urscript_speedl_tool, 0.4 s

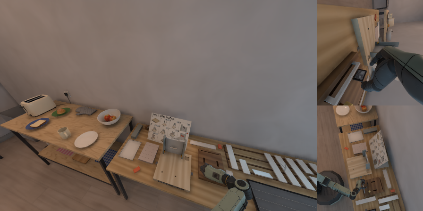R 383 861 417, 21 67 71, -96 0 29, 43, tips 20 13 149, 20 99 150, 8 53 90, -14 48 80. Base. Head 31 33. Camera 957, 0 55 84, 100 0 0

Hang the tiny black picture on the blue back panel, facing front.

speedl(in_tool([0.003, -0.002, 0.049, 0.00, 0.00, 0.00]), a=5)
rq_move(159)
set_thumb([0.000, 0.000, 0.000])
set_index([0.000, 0.000, 0.000])
set_middle([0.000, 0.000, 0.000])
set_ring([0.000, 0.000, 0.000])
set_base([0.000, 0.000, 0.000])
set_head([0.00, 0.00])
